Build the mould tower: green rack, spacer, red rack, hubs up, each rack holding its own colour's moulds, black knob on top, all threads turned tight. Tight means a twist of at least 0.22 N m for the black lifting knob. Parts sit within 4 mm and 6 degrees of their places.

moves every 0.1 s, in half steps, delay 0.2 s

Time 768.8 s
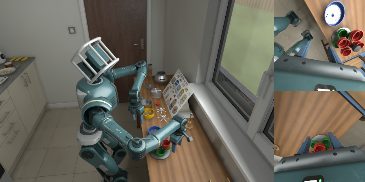C532 R555727448501600500435500424060e495674402 L496720503509599492576488437060e505651580

hold
hold
hold
hold
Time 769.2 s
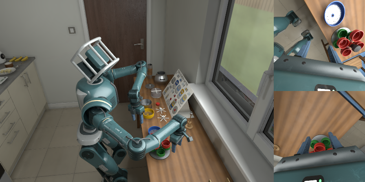C532 R555727448501600500435500424060e495674402 L496720503509599492576488437060e505652580

hold
hold
hold
hold
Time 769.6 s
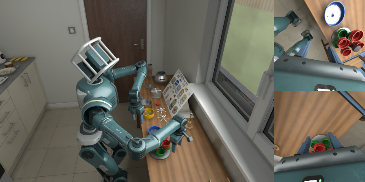C532 R555727448501600500435500424060e495674402 L496720503509599492576488437060e505651580

done
